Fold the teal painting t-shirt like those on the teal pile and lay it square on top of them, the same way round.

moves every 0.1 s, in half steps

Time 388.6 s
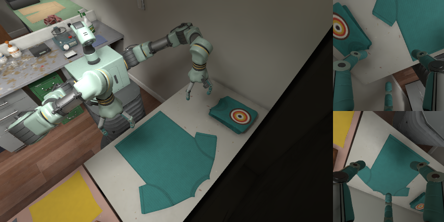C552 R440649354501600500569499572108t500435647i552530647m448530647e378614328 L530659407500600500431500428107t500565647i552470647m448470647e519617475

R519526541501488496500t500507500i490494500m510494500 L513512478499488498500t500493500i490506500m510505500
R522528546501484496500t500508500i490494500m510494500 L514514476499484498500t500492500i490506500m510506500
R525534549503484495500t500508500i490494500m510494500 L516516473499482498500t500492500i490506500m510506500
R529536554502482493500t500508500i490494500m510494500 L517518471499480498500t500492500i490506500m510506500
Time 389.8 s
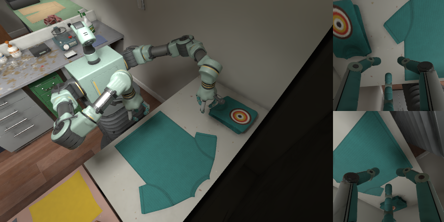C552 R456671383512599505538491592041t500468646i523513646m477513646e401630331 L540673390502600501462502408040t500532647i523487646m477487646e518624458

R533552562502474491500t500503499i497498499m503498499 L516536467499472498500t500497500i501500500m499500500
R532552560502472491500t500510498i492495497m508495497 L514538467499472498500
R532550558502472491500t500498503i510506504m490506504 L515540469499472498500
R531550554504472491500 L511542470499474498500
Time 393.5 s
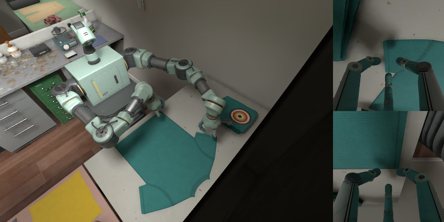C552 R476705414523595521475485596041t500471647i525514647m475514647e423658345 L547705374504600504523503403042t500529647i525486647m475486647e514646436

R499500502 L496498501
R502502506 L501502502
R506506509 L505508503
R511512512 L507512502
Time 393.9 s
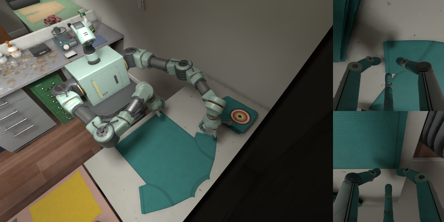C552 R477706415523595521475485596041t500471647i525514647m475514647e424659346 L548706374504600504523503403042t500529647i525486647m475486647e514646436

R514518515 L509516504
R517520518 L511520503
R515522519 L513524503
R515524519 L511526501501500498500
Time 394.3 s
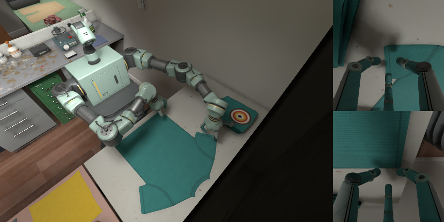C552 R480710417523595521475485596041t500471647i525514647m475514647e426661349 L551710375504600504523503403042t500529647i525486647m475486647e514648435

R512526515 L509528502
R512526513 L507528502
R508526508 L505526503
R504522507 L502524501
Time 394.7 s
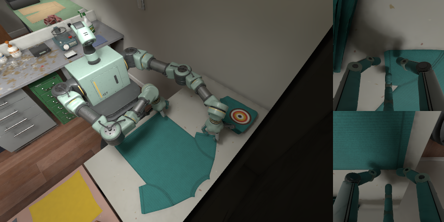C552 R483714420523595521475485596041t500471647i525514647m475514647e428664351 L553715375505600505523503403042t500529647i525486647m475486647e513652433

R502520506 L501520502
R499514504 L499518502
R501510502 L497510503
R498506501 L494506502
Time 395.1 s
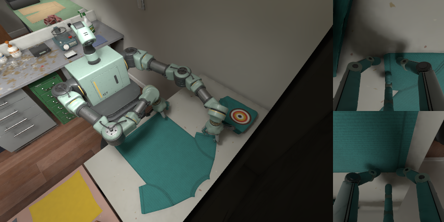C552 R483717420523595521475485596041t500471647i525514647m475514647e428667352 L553718375505600504523503403042t500529647i525486647m475486647e512654432

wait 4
R498502501 L495500503
R498504501 L495502503
Rt500499500
hold
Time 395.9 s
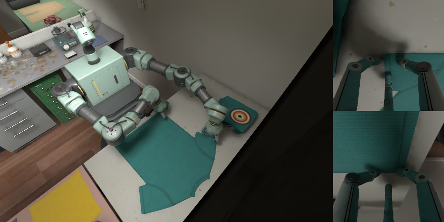C552 R483718420523595521475485596041t500471646i524514646m475514647e428667352 L553719375505600504523503403041t500529647i525486647m475486646e512655432

Lt500501500m500499500
Ri501500501
hold
Rt500499501i502500501 Lt500501500
Lm499499501
hold
hold
Rt500498501
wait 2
Lm498499501
Ri502500501
Ri503500501
hold
Rt500501500i500499500m502499500 Lt500498500i498501500m500500501
R498504499t500504498i495497498m505497498 L494502502t500495499i493504498m506503498
R497502497t500510496i488493495m512493495 L494502500t500488496i485509494m515508494
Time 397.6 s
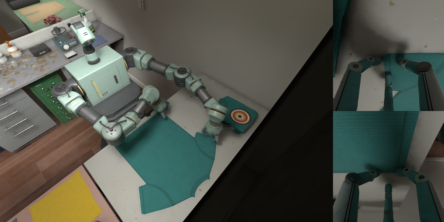C552 R483718420523595521475485596039t500472646i524514646m477513646e428667352 L553719375505600504523503403038t500527646i523487646m476486647e512655432

R497502495t500517493i479487489m521488489 L493502498t500480491i475514486m526515486
Rt500523489i472484482m527484482 L491498498t500476489i472516482m529517482
R495498495t500522489i474485482m525485482 L489496499i480511487m520512487
Rt500513495i485492492m514492492 L489494499t500493498i488504495m512505494
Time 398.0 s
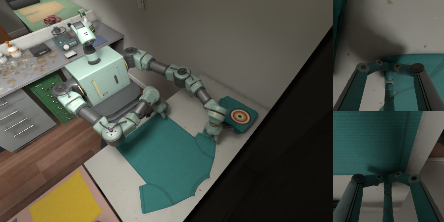C552 R483718419523595521475485596000t500491639i506501637m494501637e428667351 L552719374505600504523503403000t500508638i507500638m494499638e512655431

R495498495t500487508i512509510m488509510 L489496499t500497500i490502497m510503496
R497498495t500491505i507506507m493506507 L491496496t500497500i492501498m508502497
Rt500493504i510508507m490507507 L489498497t500497501i492501499m508502499
R497498495t500491504i504503503m496503503 Li494500500m507501500
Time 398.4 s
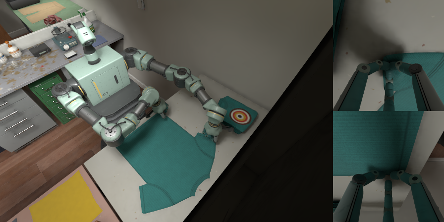C552 R483718419523595521475485596015t500483645i513507645m487507645e427667351 L552719373505600504523503403000t500509642i507499641m493498641e511655431

R497498495t500455502m499501502 L489498499t500498500i496500500m504500500
R496500493t500462501i498499501m502499501 L491496498t500500501i500497502m500498502
Rt500477500 L491498496t500505503i505496504m494496504
R497510490t500501499i496498500m504498500 L491498496t500503503i504497503m496497503
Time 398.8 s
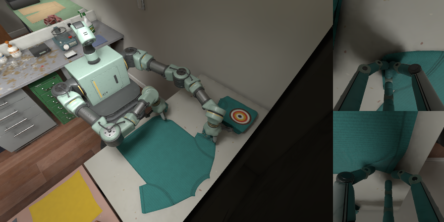C552 R483717418523595521475485596033t500457646i513508647m486508647e427667350 L550719372505600504523503403003t500510644i508496644m492496645e511655430

R497510490t500511501 L491500496t500499500i498500499m502501499
R496508493t500510501i496498500m504498500 Lt500493497i490506494m510506494
R495508495t500510501 L491500498t500486492i481511487m519511487
Rt500504500i496498500m504497500 L491498498t500481488i476514481m524513481
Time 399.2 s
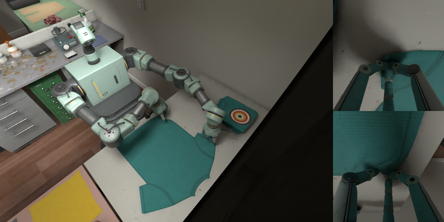C552 R483718416524595520475486596020t500469646i510506647m490506647e426667350 L550719371505600505523503403000t500507644i506498643m495498643e511655430

R494506500t500504501i496497500m505497500 L489496499t500477484i472515474m528516474
R494506500t500504501i496497500m505497500 L489496499t500477483i471516473m528516473
Ri495497500m505497500 L491498498t500477483m529516473
Rt500504500i494497499m506497499 L494498500
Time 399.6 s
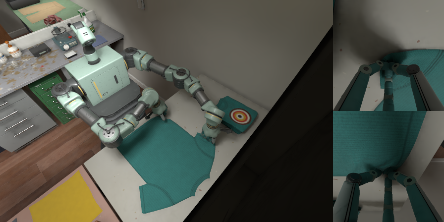C552 R483718416524595520475486596011t500474646i507503648m493503648e426667349 L549719371505600504523503403000t500507643i505498643m495498643e511655429

R494506502t500505500i493497499m507497499
hold
Rt500504501m506498498
Rt500504501
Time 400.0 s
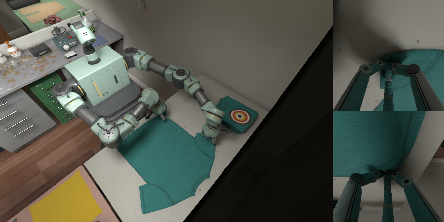C552 R482718416523595521475485596006t500480646i505502649m493501650e426667349 L549719370505600504523503403000t500506643i505498643m496498643e510655429

Rt500504500
Rt500505500
Rt500505500
Rt500505500
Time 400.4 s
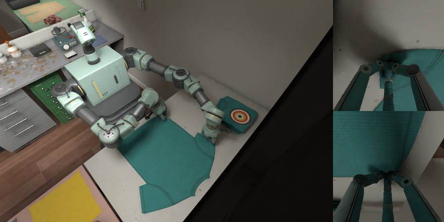C552 R482718416523595521475485596002t500485647i505502649m493501650e426667349 L549719370505600504523503403000t500506643i505498643m496498643e510655429

Rt500505500
Rt500506500
Rt500512494i481490487m521491486
R497504503t500523486i468482473m534483472 L497494503
R497500503t500531477i460476457m542478456 L495490503499500498500
R496496501t500530478 L494484502
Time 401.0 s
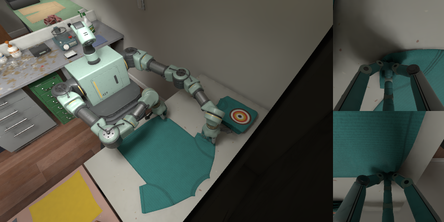C552 R482718416523595521475485596000t500488647i504503648m494501649e426667349 L549719370505600504523503403000t500506643i505498643m496498643e510655429

R496490501502500499500m541479457 L494480502499500496500
R496484501 L494474502
R494480500 L492470502499500496500
R494480500501500498500 L492468500499500496500
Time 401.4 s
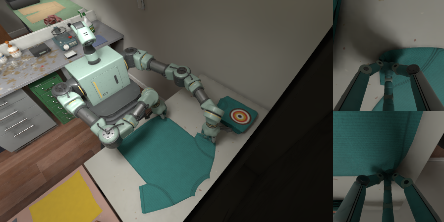C552 R482717416523595522475484596000t500488646i504503648m494501649e425666348 L548716370507600504523502403000t500506643i505498643m496498643e511652431

R494482500 L492472500499500496500
R496486499 L494478500t500504503i503497504m496498504
R498488499 L494484502499500498500t500502503i501498504m498499504
L496488501t500501503i500499503m499500503
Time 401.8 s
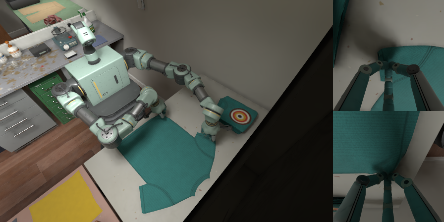C552 R482714415524595522475484595000t500488646i504503648m494501649e425665348 L548712370508600503523501403001t500509646i507496646m493496646e512650432

Lt500497501i497501501m503501501
Lt500495500i496502500m504502500
Lt500489494i487507491m513508491
Lt500489494i487507492m513508492
Lt500495498i493504497m507504497
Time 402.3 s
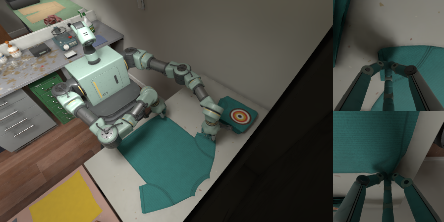C552 R482714415524595522475484595000t500488646i504503648m494501649e425665348 L548711370509600503523501403000t500507647i506497647m494497648e512650432

hold
Lt500496498i494503497m506503497
Lt500495497i494504496
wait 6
Lt500496498i495503497m505503497
Lt500508500i506497499m494497499
L497498503501500498500t500519500i521488500m479488500
L497498505503500497500t500528500i528484500m472483500
L497498505t500526499i524486500m476486500
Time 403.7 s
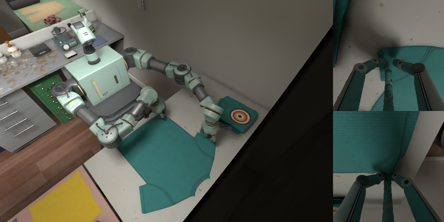C552 R482714415524595522475484595000t500488646i504503648m494501649e425665348 L548712370509599504523502403033t500525647i522488647m479488647e512650432

L497498505505500497500t500516499
L499500504505500497500
L500500506507500496500
L500500506505500497500i500499500
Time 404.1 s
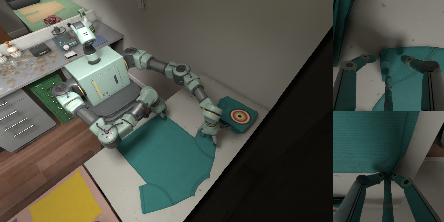C552 R482714415524595522475484595000t500488646i504503648m494501649e425665348 L549712371511599507523504403065t500540646i535480647m465480647e511650430

L500500506507500494500
L500500506507500494500t500499500
L498500509507500494500
L498500509507500494500
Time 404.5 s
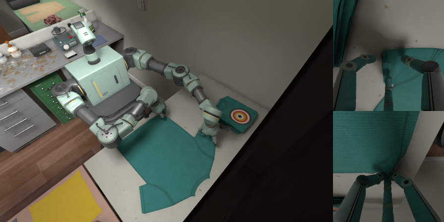C552 R482714415524595522475484595000t500488646i503503648m494501649e425665348 L549713372514598511523508403065t500540646i535480647m465480647e510650429

L498500507507500496500
L500500506505498497500
L499500504505500497500
L497500505
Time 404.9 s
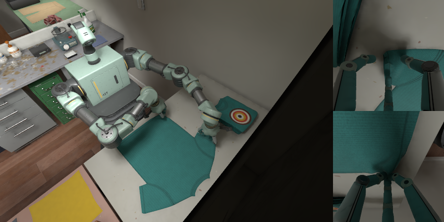C552 R482714415524595522475484595000t500488646i503503648m494501649e425665348 L550713372516598515524510403064t500540646i535480647m465480647e509650427

L497500505503500497500
L497498505503500497500
Rt500530479 L497498505
L495498503
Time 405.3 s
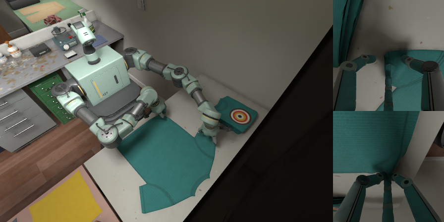C552 R482714415524595522475484595000t500488646i503503648m494501649e425665348 L550714373517597516524512404064t500540646i535480647m465480647e508650427

Ri461476458 L495500503
L497502503
L497506503
L496508501
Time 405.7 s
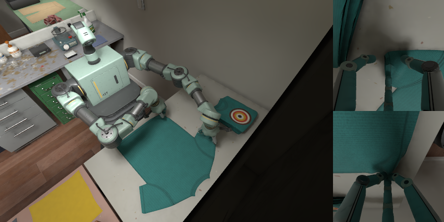C552 R482714415524595522475484595000t500488646i503503648m494501649e425665348 L550714373518597517524512404064t500540646i535480647m465480647e508650427

L494510502
L494512502
L495512503
L497510503
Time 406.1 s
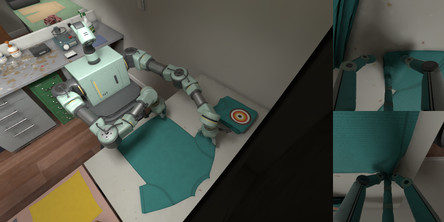C552 R482714415524595522475484595000t500488646i503503648m494501649e425665348 L550717373518597517524512404064t500540646i535480647m465480647e508652427

L497508503
hold
L494504502
Lt500501500
L497504503
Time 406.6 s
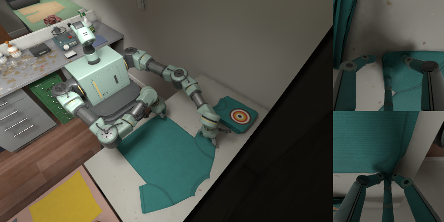C552 R482714416524595522475484595000t500488646i503503648m494501649e425665348 L550718373517597516524512404064t500539646i535480647m466479646e508653426

Lm500501500
hold
Lt500501501
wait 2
Lt500502501
hold
Lt500498500i497502500m502502500
L494504502t500492498i490506498m509506498
Lt500484496i481511494m519511494
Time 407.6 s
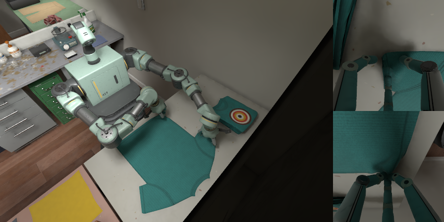C552 R482714415524595522475484595000t500489646i503503648m494501649e425665348 L550718373518597516524512404053t500535646i530483646m470482645e508653427

L492504502t500476492i472516488m528517488
L492500502t500480493
Lt500490498i490506497m510506497
L494496500t500499501i500500502m500500502
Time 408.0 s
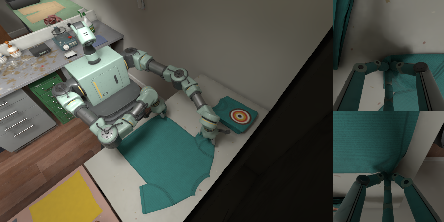C552 R482714415524595522475484595000t500489646i503503648m494501649e425665348 L550719373518597517524512404006t500514640i508496638m492496637e508653426

L494496500t500508505i508495506m492495506
L493498498t500513505i514491507m486491507
L492498500t500514505i516491507m484491507
L492498500t500535505i496502500m503502500
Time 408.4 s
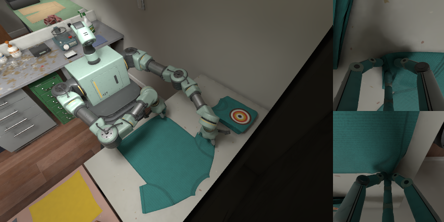C552 R482714415524595522475484595000t500489646i503503648m494501649e425665348 L549719372518597516524512404034t500525645i522488645m479488645e508653426

L492498500t500525504i477513488m522513489
Lt500499498i458524475m541523476
L494508500t500475489i456525471m543525471
L494508500t500479492i470515485m530515484
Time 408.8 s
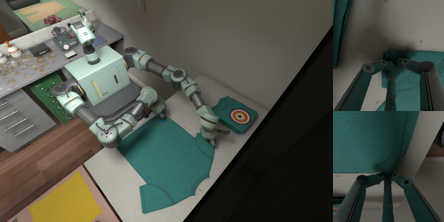C552 R482714415524595522475484595000t500489646i503503648m494501649e425665348 L549719371518597516524512404014t500523642i504510640m494509641e508653425

L492502500t500501502i517481507m485482507
Lt500500506i517481505m485481505
L490496501t500499506m483480504
Lt500503504i500496502m497493502
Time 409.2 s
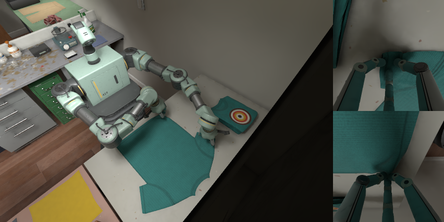C552 R482714416524595522475484595000t500489646i503503648m494501649e425665348 L548718371518597516524512404025t500522647i518493646m482492646e507653425

L492504500t500501499i487505497m512504497
Lt500496496i479509492m521511492
Li485508493m517510493
Lt500499500i494503498m507504498
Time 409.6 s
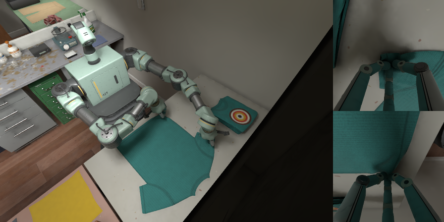C552 R482714415524595522475484595000t500489646i503503648m494501649e425665348 L548719371518597516524512404004t500518643i506500643m494499643e507653425

L494498502t500503502i497499500m503500500
Lt500505503i498498501m502499501
hold
Lm502499501
Li498499500
Lm501500500
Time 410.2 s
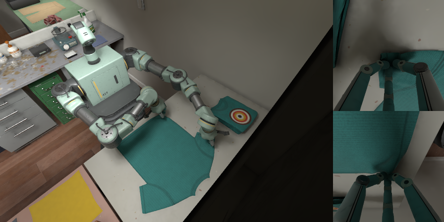C552 R482714415524595522475484595000t500489646i503503648m494501649e425665348 L548719371518597516524512404007t500520645i507497646m494497646e507653425

Li498499500
Lm501500500
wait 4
Li498499500
L497496503t500503502i501498500m498498500
L497492503i507494501m491494501
L497488503t500500502i509493500m489493500
L495484503t500505501i513492500m486492500
L495478503t500501501i507496500m493496500
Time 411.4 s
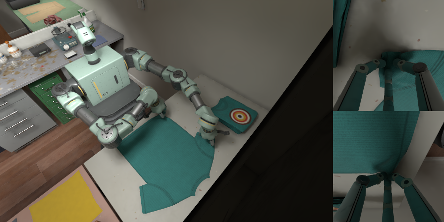C552 R482714415524595522475484595000t500489646i503503648m494501649e425665348 L548718371518597517524512404022t500522647i515491647m484491646e507653425

L495480503500504500500t500509500i511494500m490494500
L497484503499510498500t500512500i512493500m489493500
L496488501499516498500m490494500
L498488501499522498500t500506500
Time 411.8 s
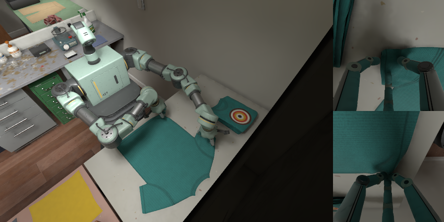C552 R482714415524595522475484595000t500489646i503503648m494501649e425665348 L548715371519597516519512403049t500533647i528484647m473484646e508651426

L500488500501526498500
L500488500501530498500
L499488498501532498500
L501488498499534498500
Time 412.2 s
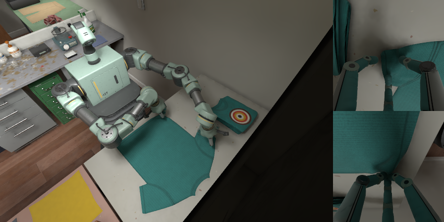C552 R482714415524595522475484595000t500489646i503503648m494501649e425665348 L549714370522597513503513401054t500535647i530482647m470483646e510649428

L503488495499538498500
L505488495499540496500
L506488492501542496500
L508490492501542496500
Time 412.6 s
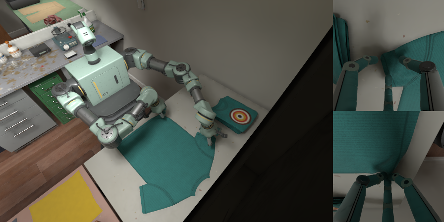C552 R482714415524595522475484595000t500489646i503503648m494501649e425665348 L550712369526596507481513403054t500535647i530482647m470483646e512648432

L510492491501542498500
L510492489501540498500
L510492489501540498500
L512492489499538496500
